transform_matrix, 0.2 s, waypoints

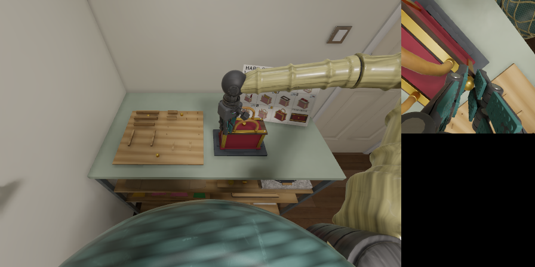R 581 -210 170, 0 0 -100, -34 94 0, 13. Base. Head -10 51. Camera 125 -14 726, 62 -11 -78, -17 -99 0
matrix: -0.940 -0.340 0.003 0.581 -0.340 0.940 -0.002 -0.210 -0.002 -0.003 -1.000 0.170; gripper: 0.013
base: 0.000 0.000 0.000
head: -0.173 0.889

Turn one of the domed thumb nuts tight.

matrix: -0.995 0.098 0.001 0.581 0.098 0.995 -0.002 -0.210 -0.001 -0.002 -1.000 0.169; gripper: 0.000
